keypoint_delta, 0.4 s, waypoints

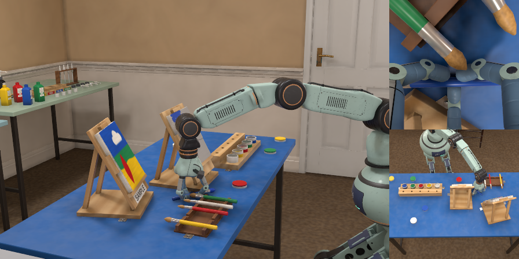R -26 610 1426, 0 100 1, -100 0 8, 12, tips 0 -14 131, 11 5 130, -14 8 131. Base. Camera 608, 0 25 97, 100 1 0

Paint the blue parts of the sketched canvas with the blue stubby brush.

R500480500488499501512499499t500502499i496501499m508495496 B500500500
